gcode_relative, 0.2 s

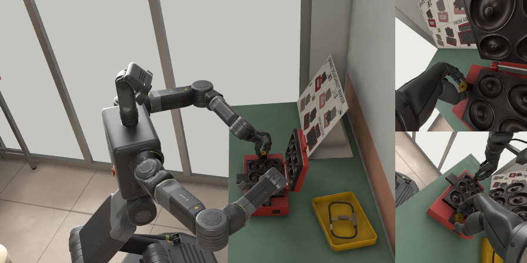R 424 -288 85, 0 0 -100, 28 96 0, 24, tips 15 27 125, 23 67 125, 6 66 126, -10 40 66, -21 39 59. L 520 -51 86, 1 -1 -100, -88 -48 0, 23, tips 15 -28 124, 24 -66 125, 6 -65 126, -10 -40 66, -21 -39 59. Base. Camera -36 -1360 1372, 17 76 -62, 94 -31 -12

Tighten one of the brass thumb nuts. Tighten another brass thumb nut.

T1 G91 G1 X0.2 Y0.4 Z-1.7 A0.0 B0.1 C0.4 S6.8
T1 M100 (thumb) 1.1 16.2 -3.8
T1 M100 (index) -0.9 -8.1 -1.9
T1 M100 (middle) 0.0 -9.2 -2.7
T1 M100 (ring) 0.0 0.0 -3.1
T1 M100 (little) -0.2 0.0 -3.0
T2 G91 G1 X0.4 Y0.0 Z-0.5 A0.3 B-0.3 C0.8 S8.0
T2 M100 (thumb) -0.4 8.7 0.4
T2 M100 (index) 0.0 2.3 0.0
T2 M100 (middle) 0.0 0.8 0.4
